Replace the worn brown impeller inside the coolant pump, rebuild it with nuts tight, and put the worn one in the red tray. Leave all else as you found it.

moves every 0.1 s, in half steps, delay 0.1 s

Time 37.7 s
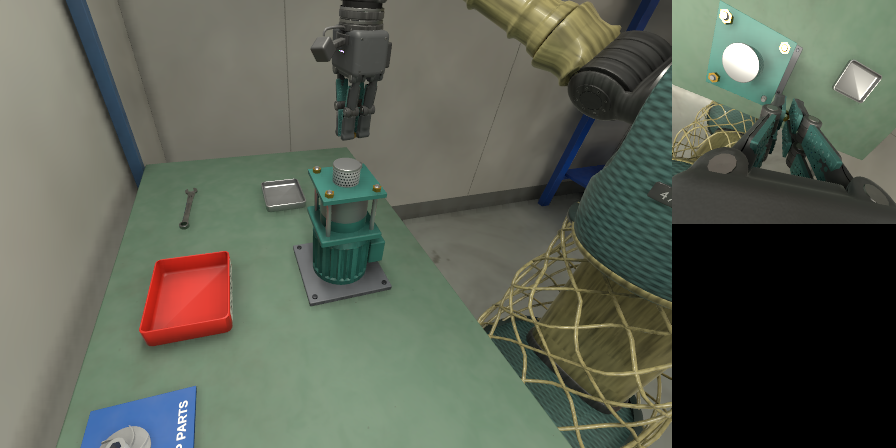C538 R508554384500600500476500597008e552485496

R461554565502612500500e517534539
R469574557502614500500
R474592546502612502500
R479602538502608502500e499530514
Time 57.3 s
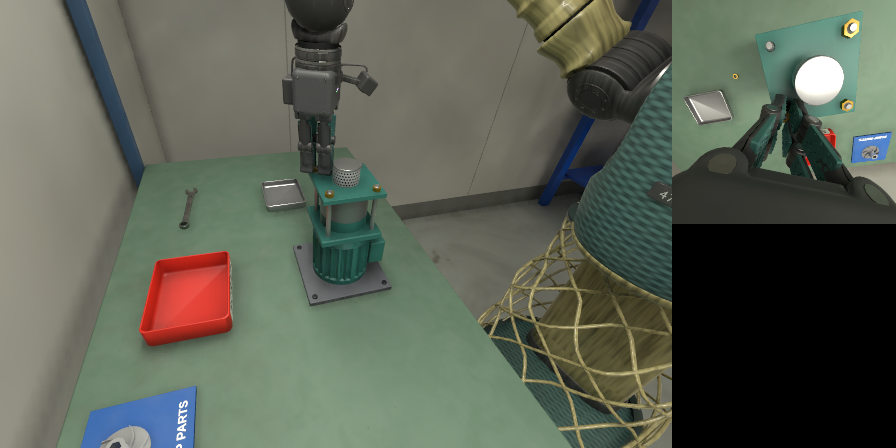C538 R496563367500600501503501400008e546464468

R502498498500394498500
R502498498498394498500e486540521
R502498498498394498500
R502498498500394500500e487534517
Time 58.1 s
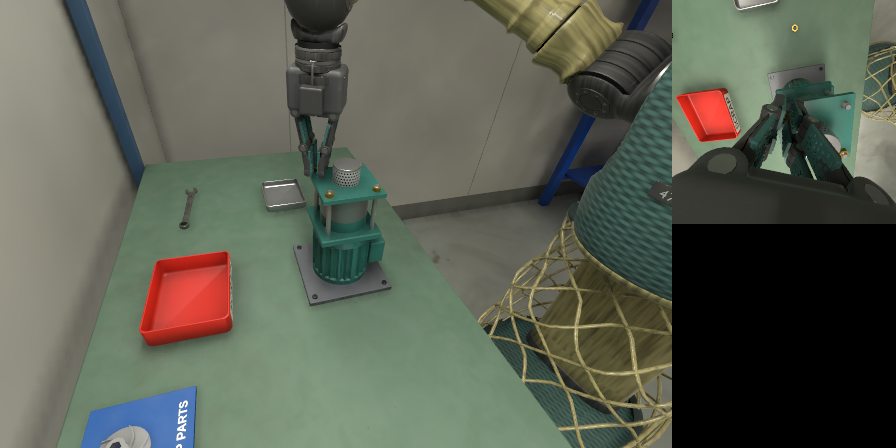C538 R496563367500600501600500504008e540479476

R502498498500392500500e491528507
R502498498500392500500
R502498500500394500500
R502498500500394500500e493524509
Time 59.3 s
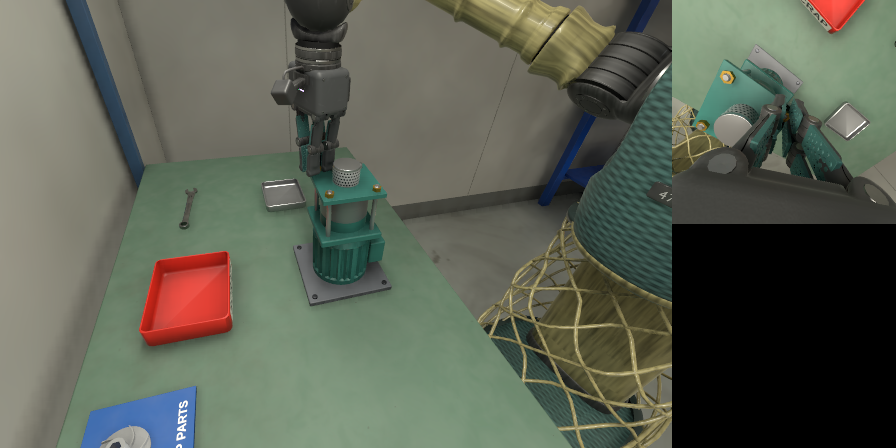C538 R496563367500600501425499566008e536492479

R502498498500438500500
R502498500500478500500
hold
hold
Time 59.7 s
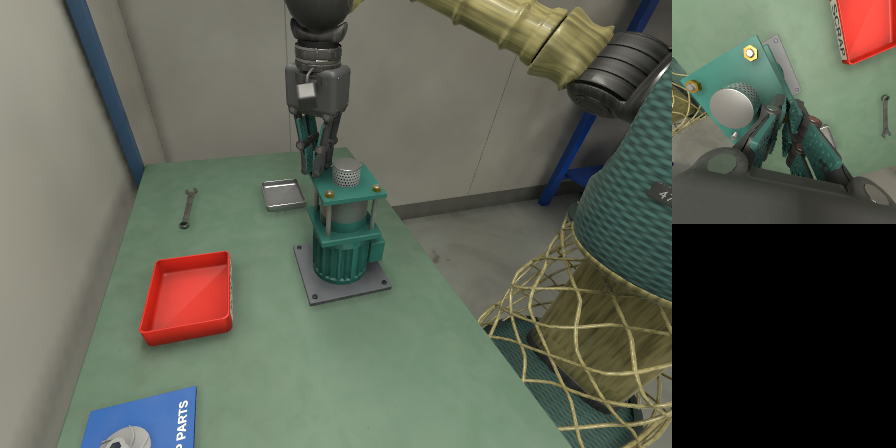C538 R496563367500600501409499542008e536494480

R500498498500500500510
R500498498500500500508
hold
R502500500
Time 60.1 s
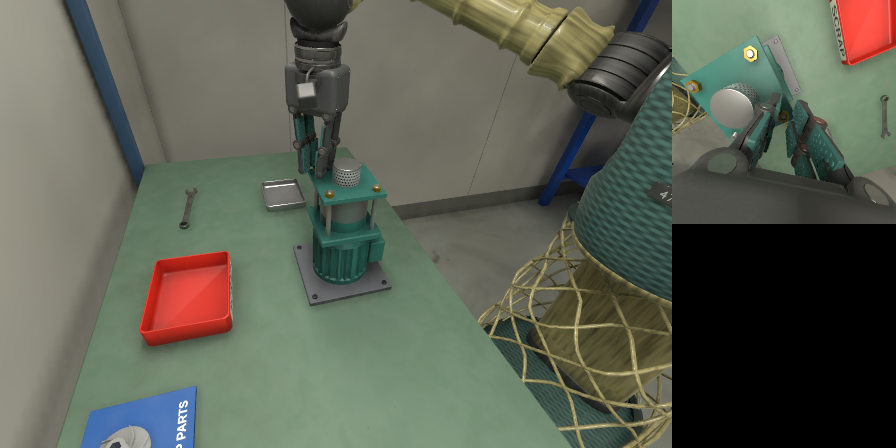C538 R496563367500600501409499542016e536494480

R502500500500508500500
R502500500500544500500
R500498498500584500500
R500498498500604500500e504486498
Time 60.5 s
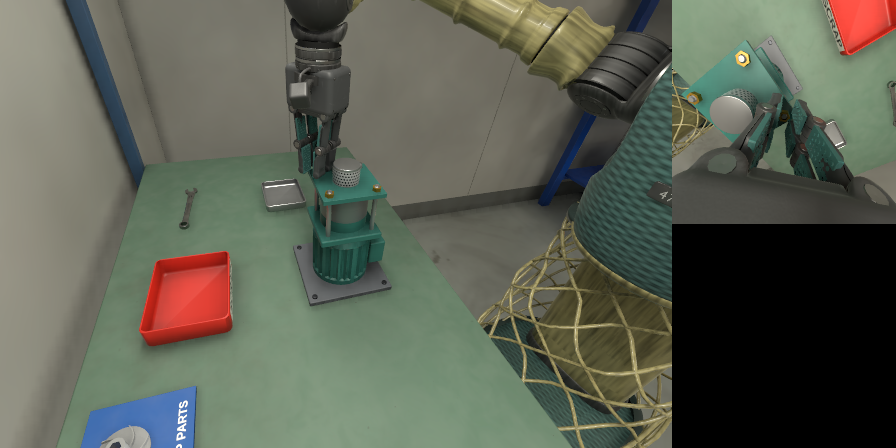C538 R496563367500600501427499568016e536492479

R502498500500606500500
R502500500500606500500e506484499
R502498498500606500500
R502500498500606500500e506482496
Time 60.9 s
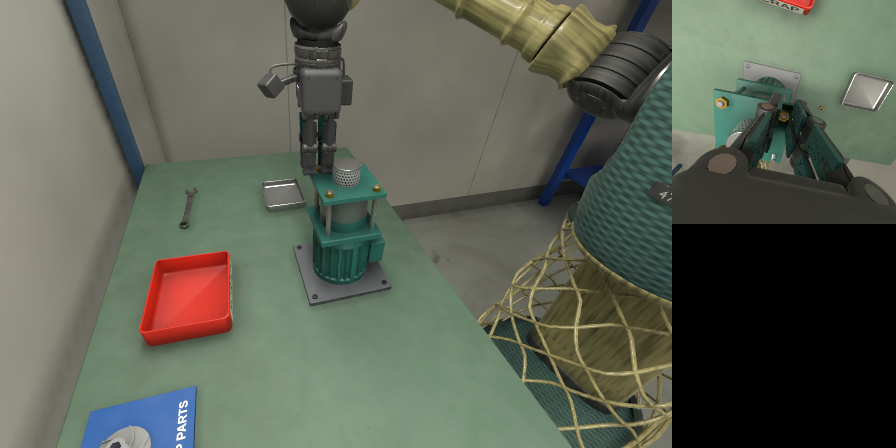C538 R496563367500600500498500600016e537488478

R500498500500606500500
R500500502502606500500e506482496
R500498498502606500500
R502500498500606500500e505480494
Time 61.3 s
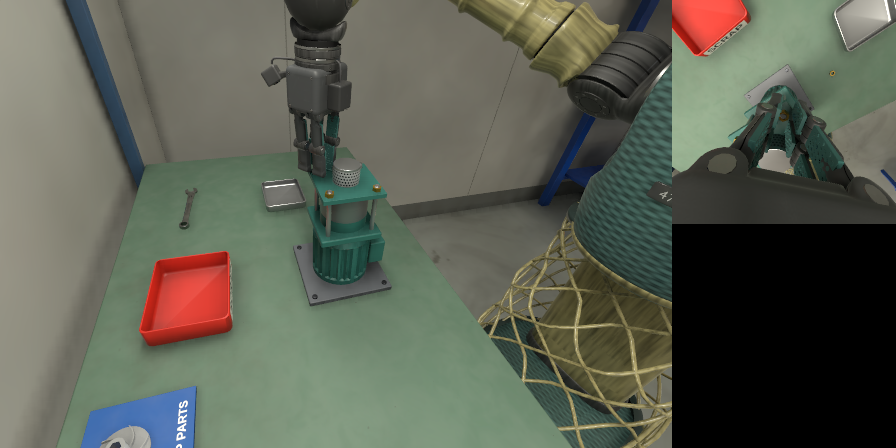C538 R496563367500600501570499572016e539484477

R502498498500606502500
R502498500500608502500e507478493
R500500500500606500500
R500500500500606500500e507476489
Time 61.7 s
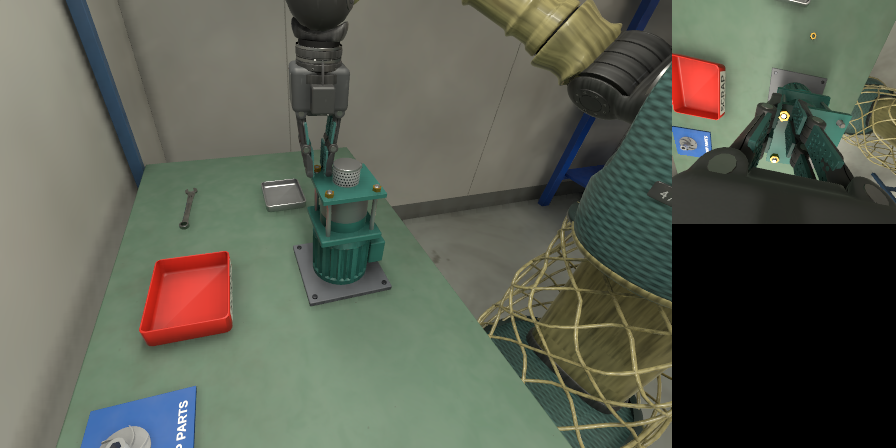C538 R496563367500600500600500501016e540479476

R500498498500608500500
R502498498500606500500e509472485
R502498498500606500500
R502500500500606500500e513468487
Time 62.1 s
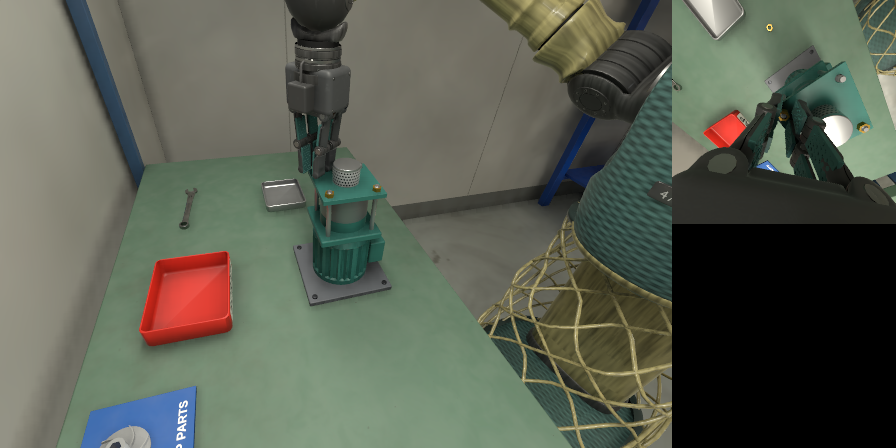C538 R496563367500600500570501429016e543473473

R502500500500606500500
R500500500502606500500e512466481
R500498498500606500500
R500498500500608500500e516462479
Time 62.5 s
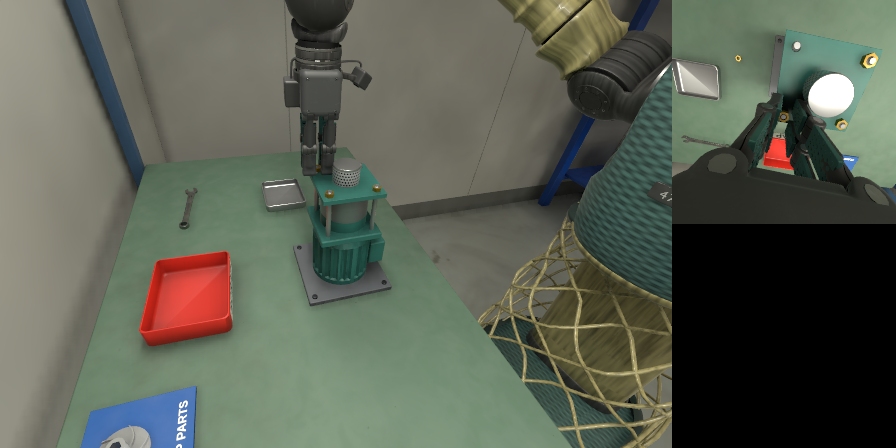C538 R496563367500600501499501400016e546465469

R502498500500610500500
R502498498500610500500e519454468
R502498498500606500500e519456468
R500500500500574500500
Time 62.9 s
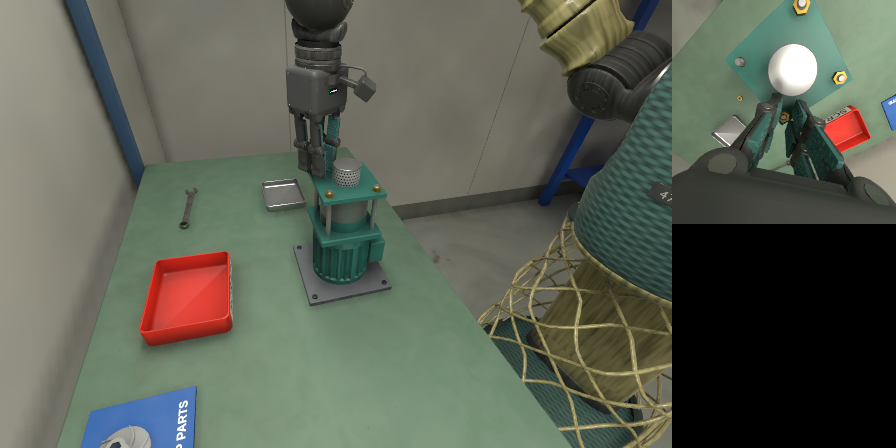C538 R496563367500600500426500432016e550455462

R500500500500530500500
hold
hold
R500498500500500500484
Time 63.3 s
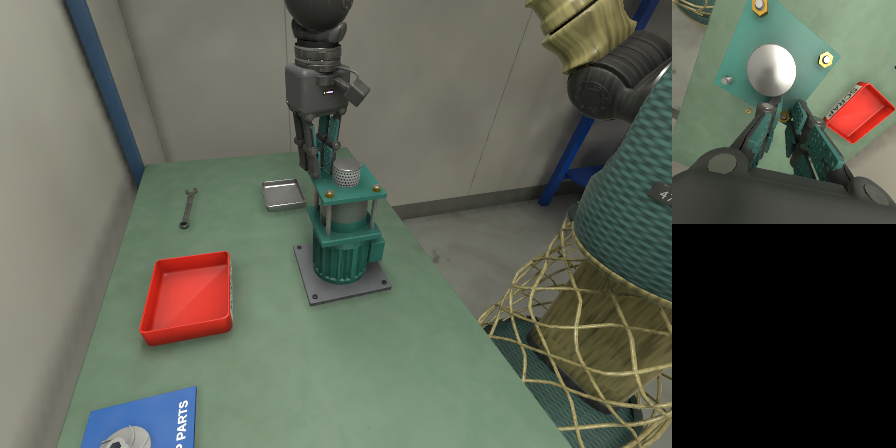C538 R496563367500600500418500443016e551453461

hold
hold
hold
R502500498502482500500e495510506
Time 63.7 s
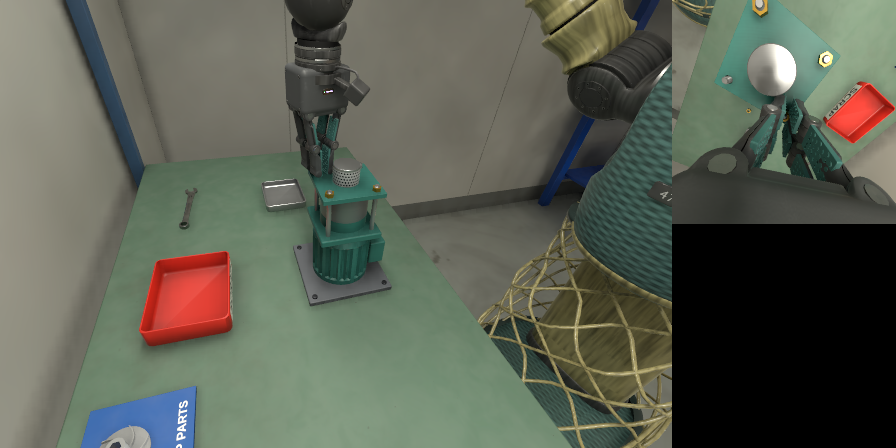C538 R496563367500600500418500443008e551453461

R502500498500440500500
R500500498500404500500e481544532
R500500500500390500500
R500500500500388500500e479550534
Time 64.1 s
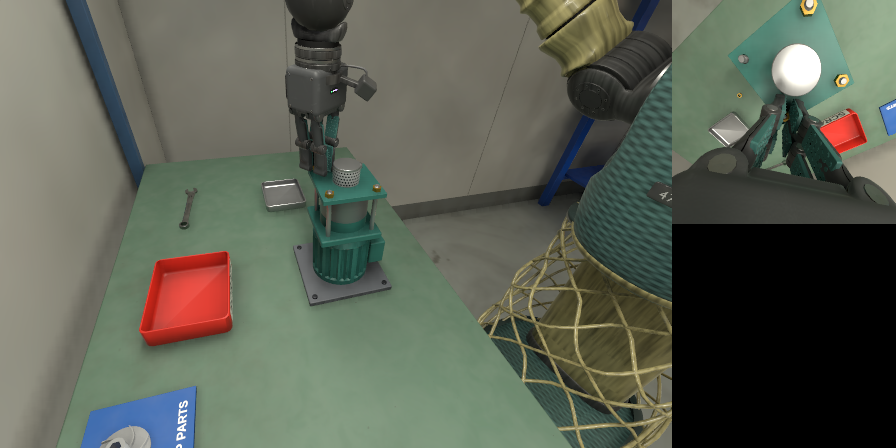C538 R496563367500600501464501407008e547461466

R500500498500390500500
R500500498500392498500e482542526
R500500498500394498500
R500500498498394500500e486540519
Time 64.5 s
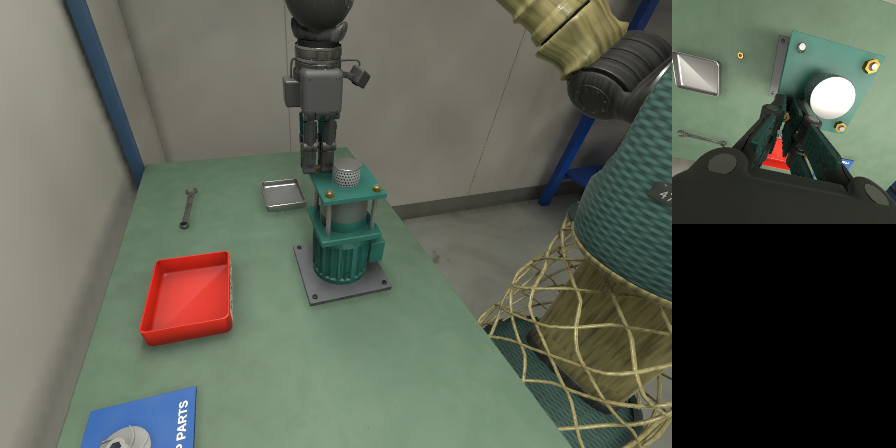C538 R496563367500600501542501409008e544469471

R500500498498392500500
R500500500500392500500e487536517
R500500498500394500500
R500500498500394500500e491530513
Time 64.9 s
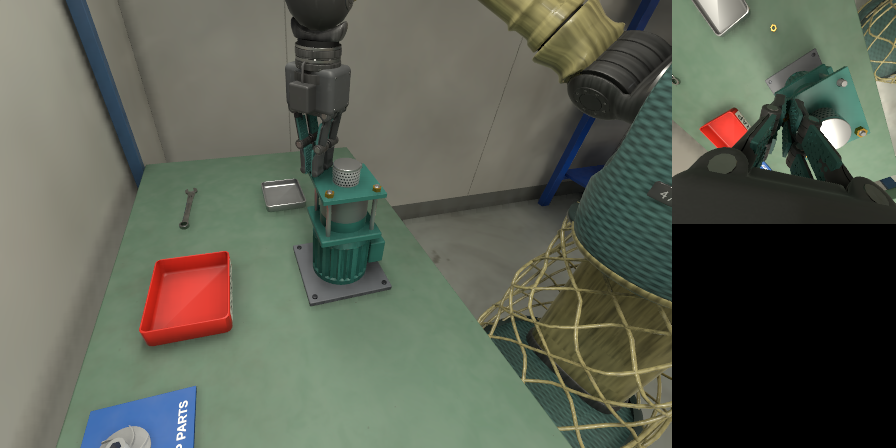C538 R496563367500600501594501467008e541477475

R500500498500394500500
R500500498500394498500e491528511
R500500498500394500500
R500500500500394500500e493526511
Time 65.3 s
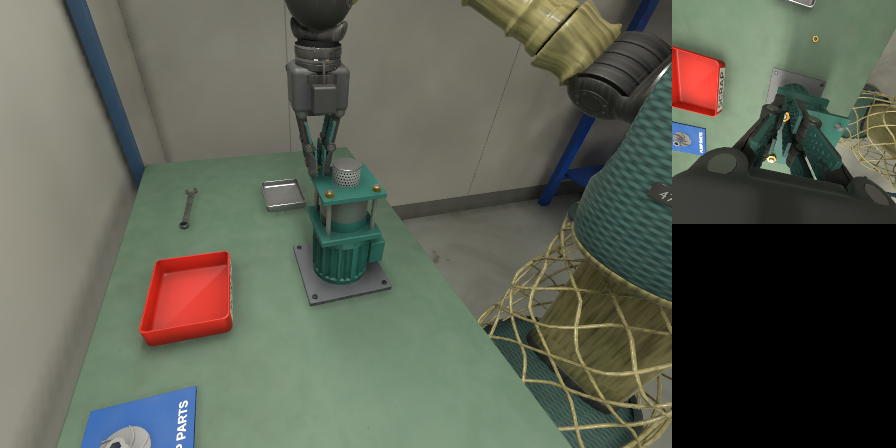C538 R496563367500600501590500544008e539482476

R500500500500392500500
R500500498500394500500e493524509
R500500498500394500500
R500500498500392498500e492522505
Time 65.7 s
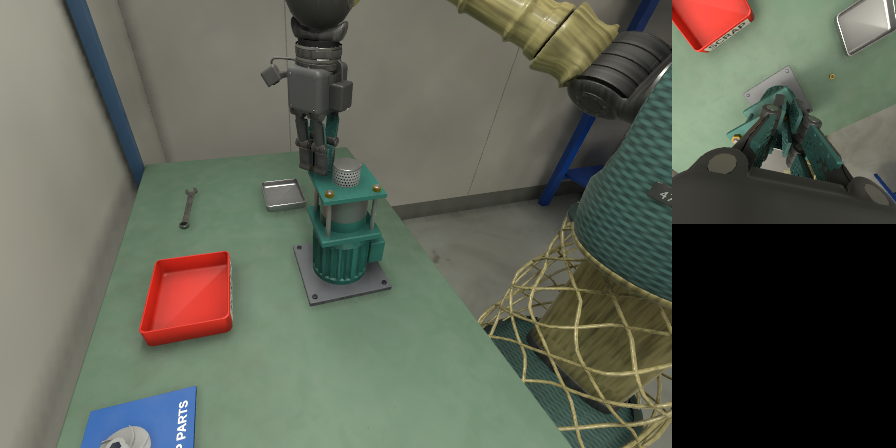C538 R496563367499600501531499595008e538487478

R500500498500394498500
R500500500500394500500
R500500498498394500500e495522506
R500500498500394500500
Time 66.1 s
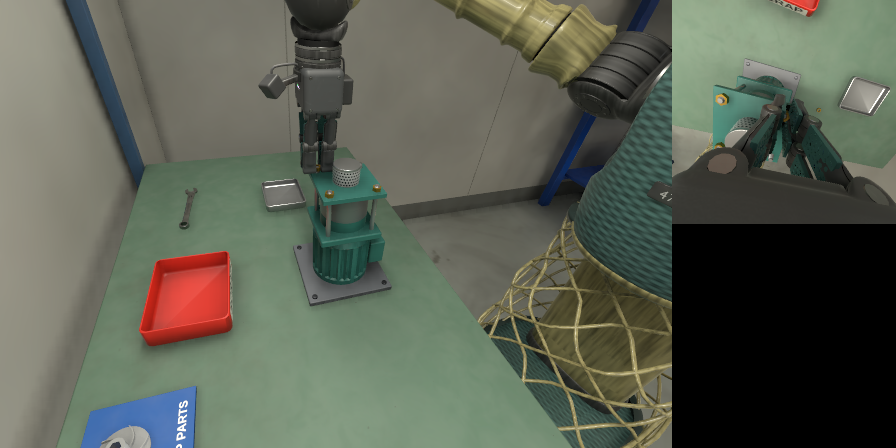C538 R496563367500600501454499589008e537491479

R500500498500392500500e494520504
R500500498500404500500
R500500498500444500500
R500500498500480500500
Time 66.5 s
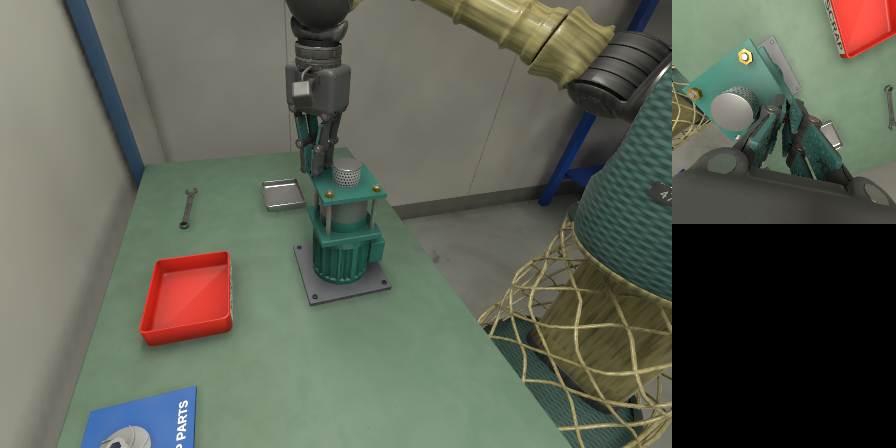C538 R496563367500600501410499544008e536494480

hold
hold
R500500500500502500510
R500500498500502500508
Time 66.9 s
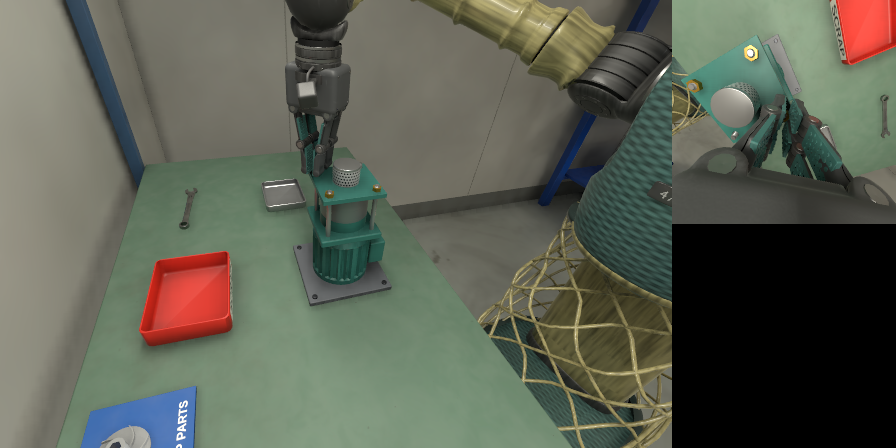C538 R496563367500600501409499542008e536494480

hold
R502498500500500500500
R502498500500510500500
R502498500500546500500
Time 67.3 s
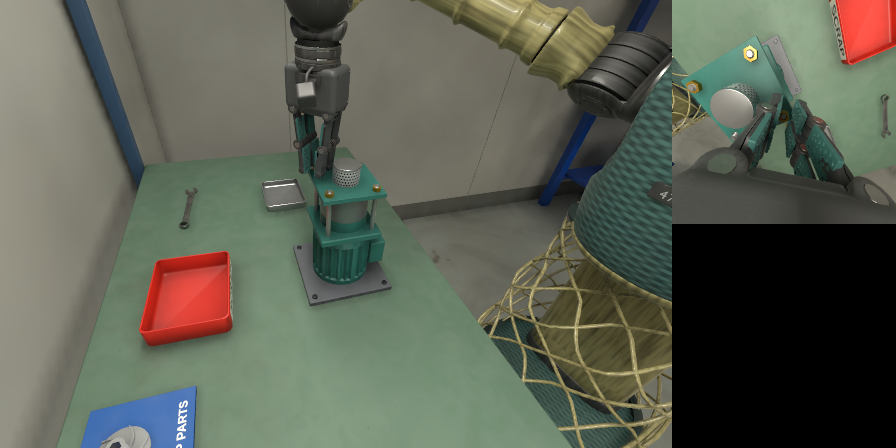C538 R496563367500600501411499545016e536494480

R500500498500582500500e502492498
R500500498500598500500
R502500500500602500500
R502498500500604500500e506484498
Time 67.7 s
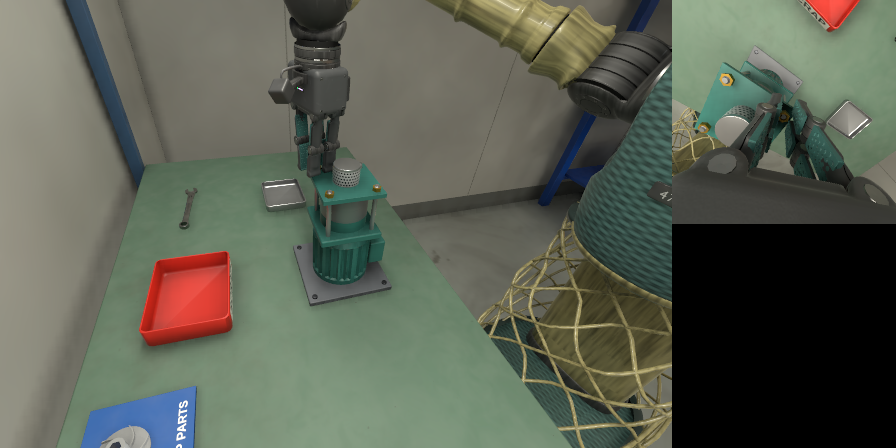C538 R496563367500600501458499591016e537490479

R502498498500606500500
R500500498500606500500e504484496
R500498498500608502500
R502500500502608500500e506482496
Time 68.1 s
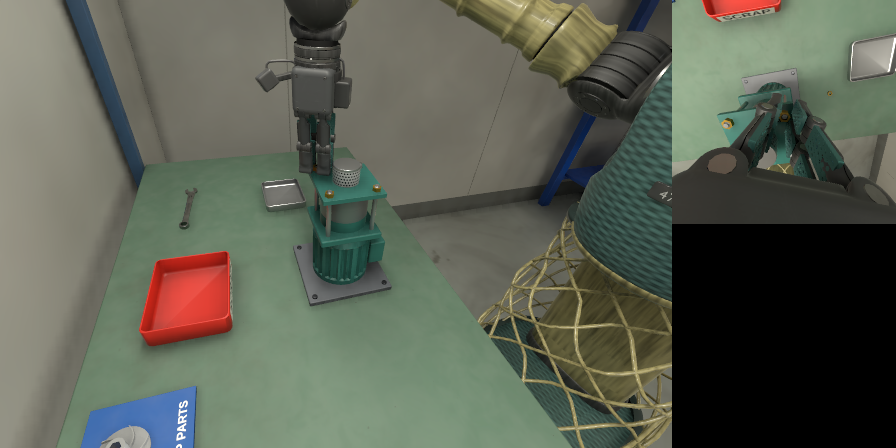C538 R496563367500600500536500593016e538487478

R502500500500606500500
R500500500500606500500e505482494
R500498500500606500500
R502498498500606500500e507476491
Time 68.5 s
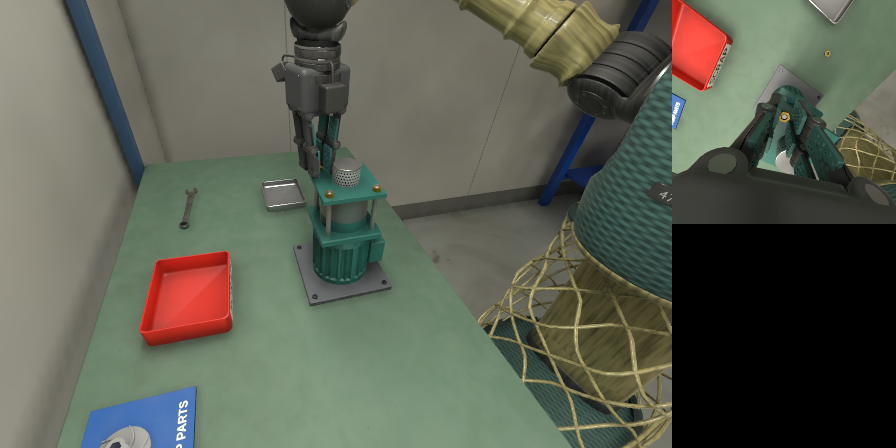C538 R496563367500600500592500540016e539482477

R502498498500606500500
R502500500502608500500e507474489
R500498500502608500500
R500498498500608500500e509472487
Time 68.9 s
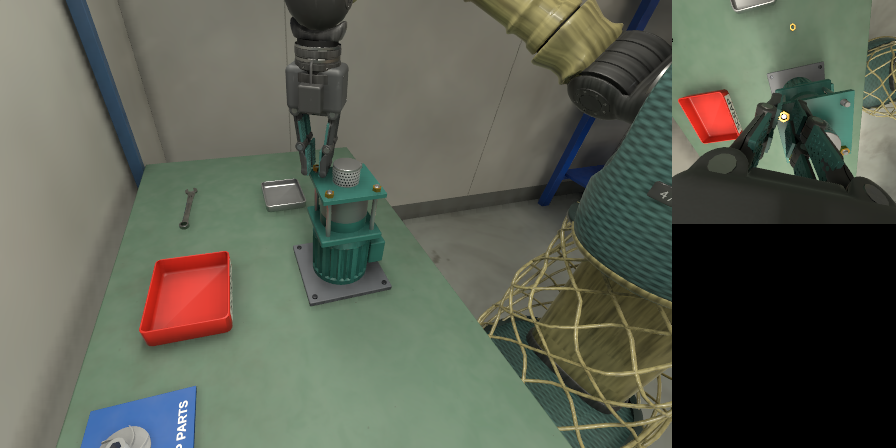C538 R496563367500600501592500462016e541476474

R502498498500606502500
R502500500500606502500e511470487
R502498500500606500500
R500500500500600500500e513470483
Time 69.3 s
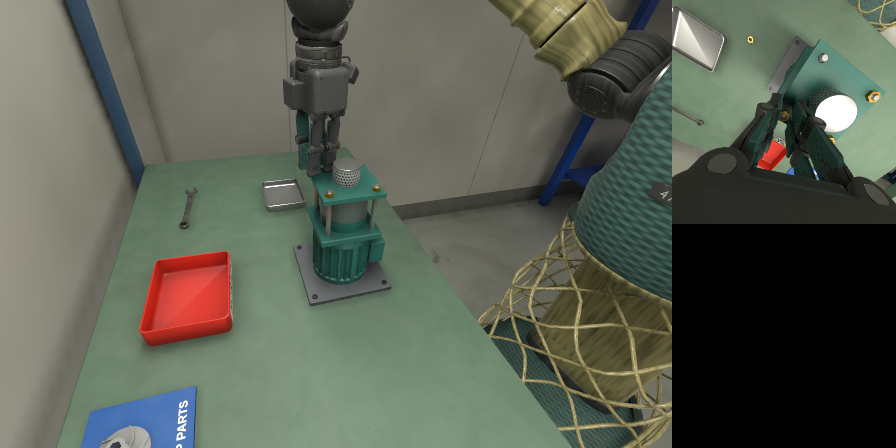C538 R496563367500600500537501407016e544469472

R500498500500566500500
R500498498500526500500
R500500500
hold
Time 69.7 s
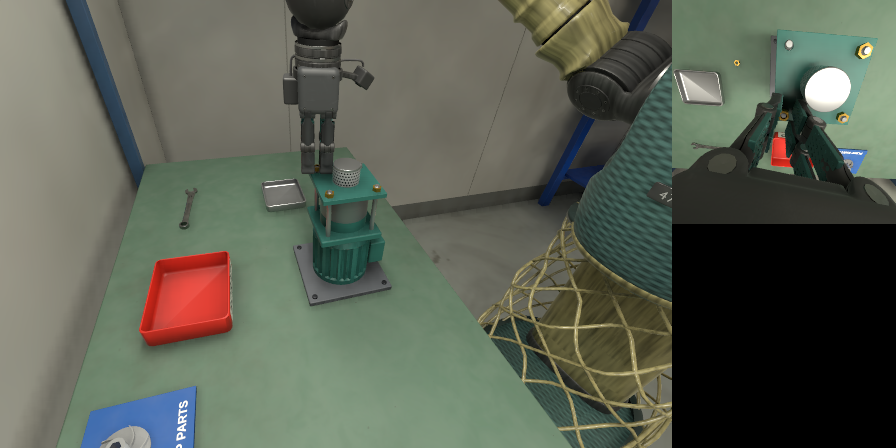C538 R496563367500600501508501400016e545467470

hold
hold
R502498500500500500484
hold
hold
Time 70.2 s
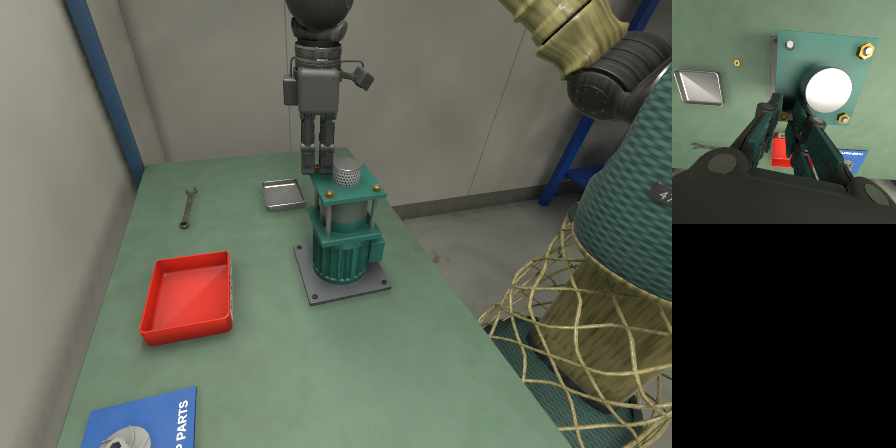C538 R496563367500600501509501400009e545467470

hold
R500500498500480500500
R500498498500436500500e489522511
R500498498500404500500
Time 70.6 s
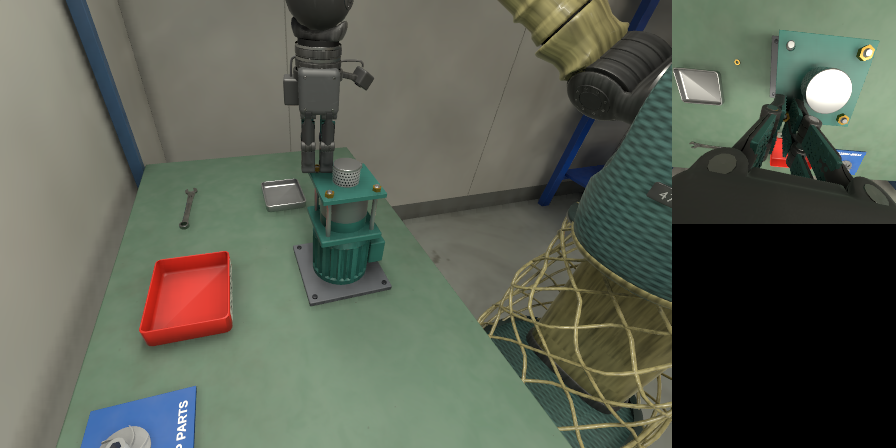C538 R496563367500600501520501402008e544469471

R502498498500394500500e485538517
R502498498500394500500
R502498498500396498500e489534515
R502498498500396498500
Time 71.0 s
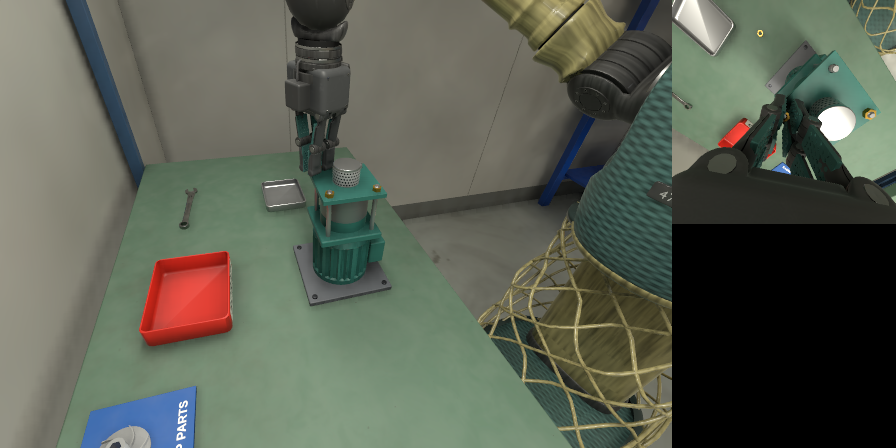C538 R496563367500600501583501445008e541476474

R502498498500396500500
R502498498500396500500e491528513
R502498498500396500500
R500498500498394498500
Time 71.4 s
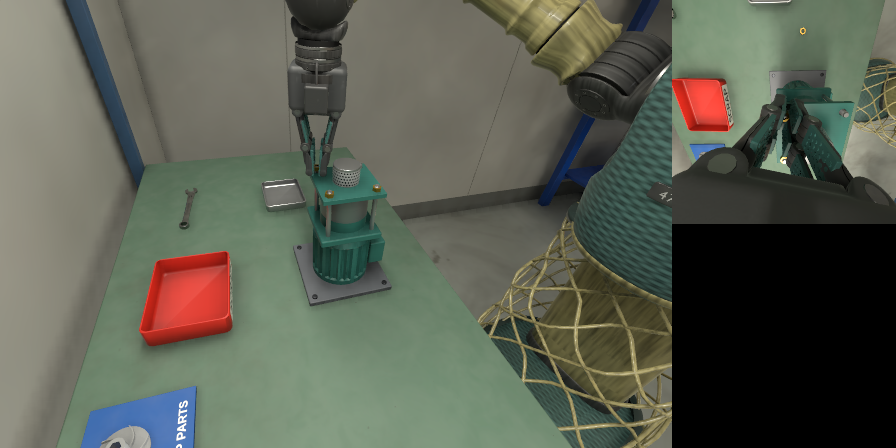C538 R496563367499600501598500519008e540481476

R502498498500394498500e491526507
R502498498500396500500
R502498498500394500500
R502498498500394500500e493524507
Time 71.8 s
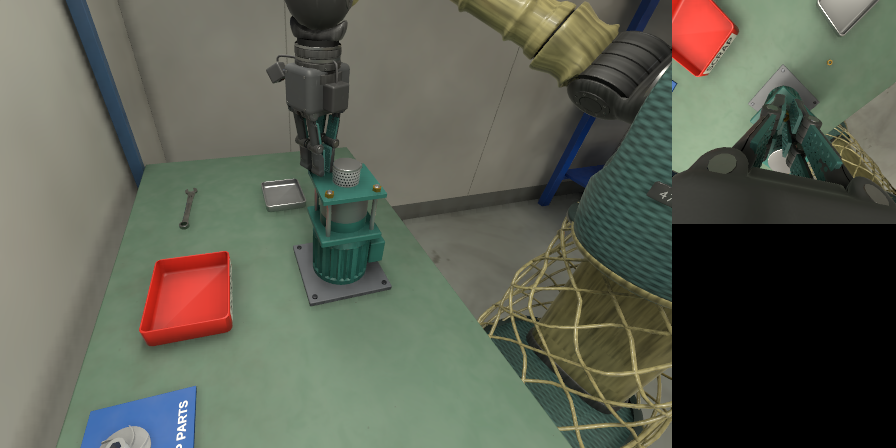C538 R496563367500600501556499583008e538486478

R502498498500396500500
R500498500498396498500
R500498498500396498500e495520506
R500498498500394500500
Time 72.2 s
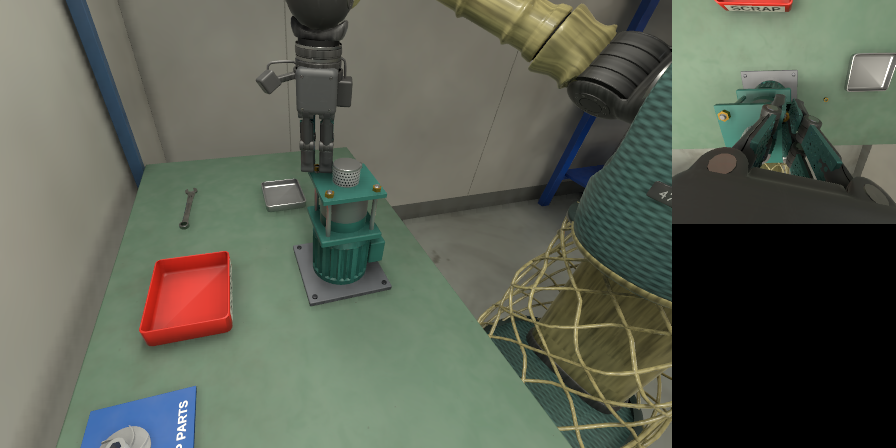C538 R496563367500600501481499598008e537490479

R502498498500394500500
R502498498500396500500e496516504
R502492498500420500500
R500482500500460500500
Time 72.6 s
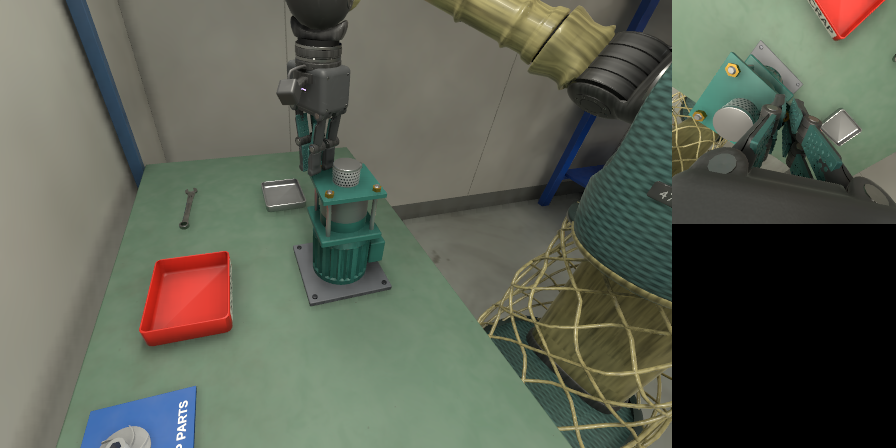C538 R496563367499600501419499558008e536493479

R500478500
hold
hold
hold
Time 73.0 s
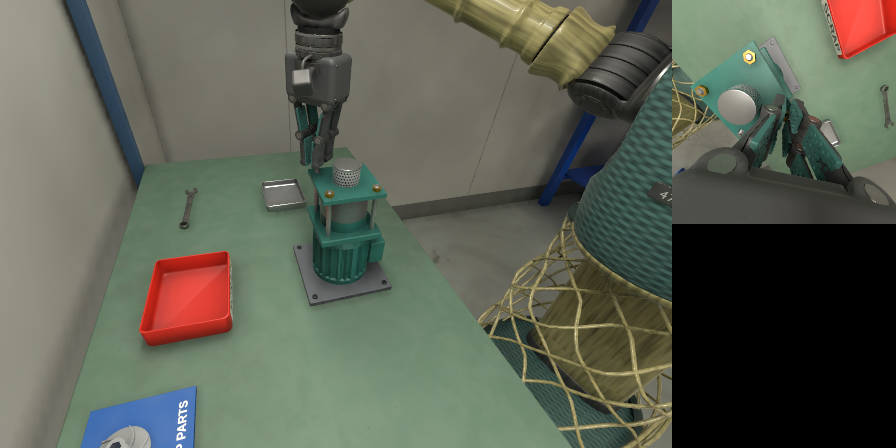C538 R496559367499600501413499550008e536492480

hold
R504476504500526500500
R509458513500556500500e513488515
R522462542500582500500e530494542
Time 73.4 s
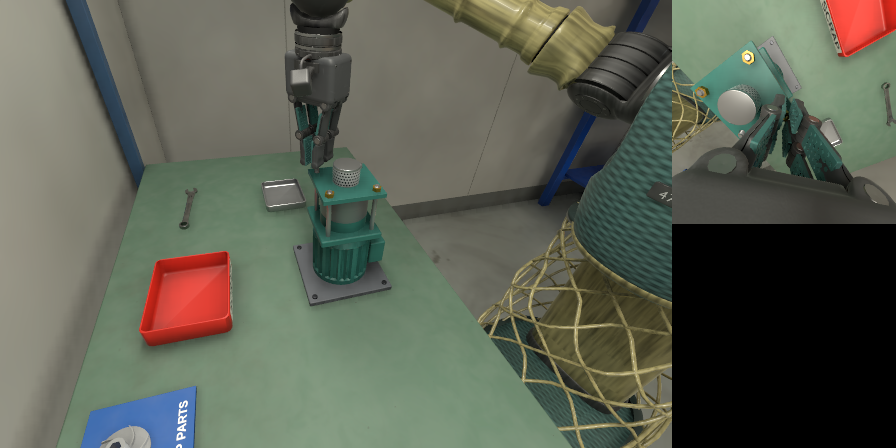C538 R496557367500600501421499561008e538491481

R532484570500598500500e544508567
R539506585500604500500e551522580
R541526587500606498500e549540580
R539548579502606498500e544548575
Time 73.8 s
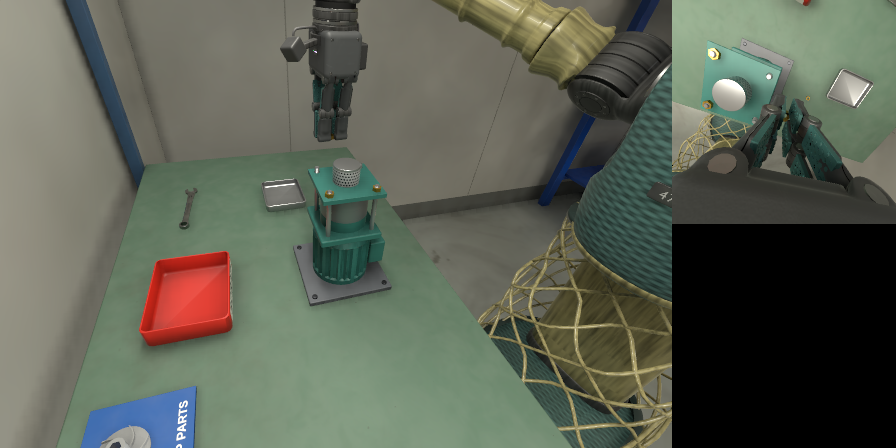C538 R503555383499600500481500598008e548496497

R534566569502604498500e539552563
R527586558502604500500e532554551
R522600546502602500500e526556544
R517608535500602500500
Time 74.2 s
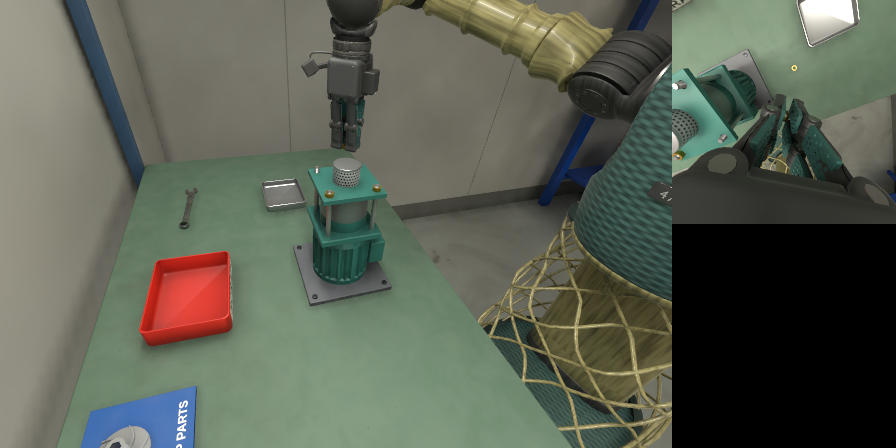C538 R510571397500600500555500583008e555508509

R514612527500602500500
R509612517502600500500
R507610509502598500500
R504600504500588502500e490524495
